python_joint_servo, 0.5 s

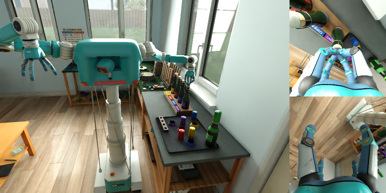R joints 82 81 -52 116 -68 105 148, 367 -320 547, 0 0 -100, 0 100 0, 126, tips 0 -73 123, 72 0 123, 0 72 123, -72 0 123. L joints -60 36 62 109 -111 96 42, -53 663 289, -1 1 -100, 7 100 1, 0, tips 0 7 118, 6 0 119, 0 -7 119, -6 0 118. Torso joints 585. Base. Camera 1176 82 793, -89 14 -44, 14 99 2
right.servo_j([1.435, 1.417, -0.900, 2.033, -1.186, 1.835, 2.589])
right.gripper.move(0.126)
right.move_thumb(0.000, -0.073, 0.123)
right.move_index(0.072, 0.000, 0.123)
right.move_middle(0.000, 0.072, 0.123)
right.move_ring(-0.072, 0.000, 0.123)
left.servo_j([-1.047, 0.624, 1.079, 1.896, -1.937, 1.677, 0.729])
left.gripper.move(0.000)
left.move_thumb(0.000, 0.007, 0.118)
left.move_index(0.006, 0.000, 0.119)
left.move_middle(0.000, -0.007, 0.119)
left.move_ring(-0.006, 0.000, 0.118)
torso.move(0.585)
base.move(0.000, 0.000, 0.000)

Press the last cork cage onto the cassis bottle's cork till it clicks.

right.servo_j([1.437, 1.416, -0.900, 2.031, -1.185, 1.836, 2.589])
left.servo_j([-1.061, 0.636, 1.099, 1.910, -1.904, 1.704, 0.746])
left.gripper.move(0.044)
left.move_thumb(0.000, 0.030, 0.124)
left.move_index(0.030, 0.000, 0.123)
left.move_middle(0.000, -0.032, 0.123)
left.move_ring(-0.029, 0.000, 0.123)
